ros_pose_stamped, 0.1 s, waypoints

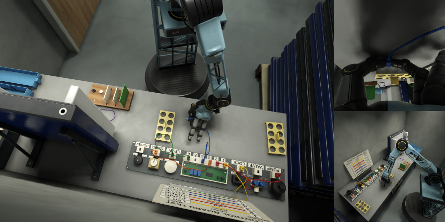R 628 -43 13, 5 -50 -87, 99 -10 12, 7, tips 0 -18 157, 30 124 157, 0 13 159, -30 127 155. Base. Camera 993 -209 1140, -36 3 -93, 15 99 -3
pose: {position: {x: 0.6276, y: -0.0425, z: 0.0131}, orientation: {x: 0.725, y: 0.638, z: -0.149, w: 0.211}}
gripper: {position: 0.0073}
thumb: {thumb_x: 0.0000, thumb_y: -0.0180, thumb_z: 0.1573}
index: {index_x: 0.0303, index_y: 0.1244, index_z: 0.1573}
middle: {middle_x: 0.0000, middle_y: 0.0126, middle_z: 0.1589}
ring: {ring_x: -0.0303, ring_y: 0.1266, ring_z: 0.1550}
base: {forward: 0.0000, left: 0.0000, turn_left: 0.000}

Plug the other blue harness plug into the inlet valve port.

pose: {position: {x: 0.6359, y: -0.0366, z: 0.0417}, orientation: {x: 0.725, y: 0.638, z: -0.149, w: 0.212}}
gripper: {position: 0.0000}
thumb: {thumb_x: 0.0000, thumb_y: -0.0004, thumb_z: 0.1470}
index: {index_x: 0.0303, index_y: 0.1266, index_z: 0.1555}
middle: {middle_x: 0.0000, middle_y: -0.0145, middle_z: 0.1414}
ring: {ring_x: -0.0303, ring_y: 0.1266, ring_z: 0.1551}
